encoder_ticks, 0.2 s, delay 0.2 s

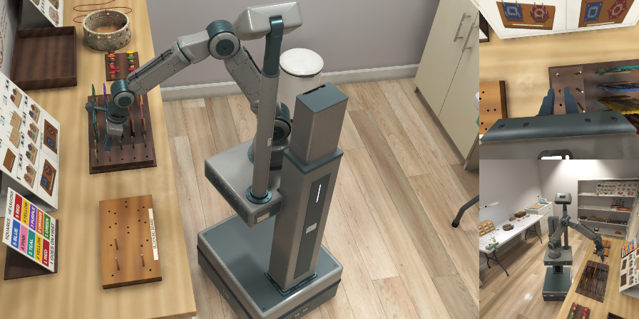R joints -56 23 12 100 -8 38 5, 296 521 104, 14 31 -94, 92 -39 0, 18. Torso joints 388. Base. Camera -1066 977 1458, 56 -42 -71, -56 -82 4
1411,2314,2189,3187,1955,2476,2108,18,388,0,0,2048

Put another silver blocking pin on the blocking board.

1406,2326,2184,3201,1947,2450,2117,18,388,0,0,2048
